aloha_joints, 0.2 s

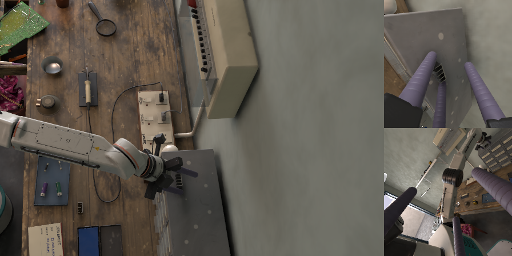R joints 142 81 99 133 138 44 -14, 321 -87 574, 29 95 -8, 96 -29 -5, 116. L joints 127 -8 -44 52 34 -53 -50, 864 490 326, 50 50 -70, 50 50 71, 62. Torso joints 609. Camera 1026 17 1566, -17 44 -88, 78 60 15
[2.212, -0.145, -0.771, 0.905, 0.600, -0.919, -0.879, 0.53, 2.477, 1.421, 1.722, 2.321, 2.411, 0.777, -0.244, 1.00, 0.609]

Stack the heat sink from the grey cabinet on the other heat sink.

[2.215, -0.147, -0.771, 0.908, 0.600, -0.921, -0.879, 0.30, 2.477, 1.422, 1.722, 2.321, 2.411, 0.777, -0.244, 1.00, 0.609]
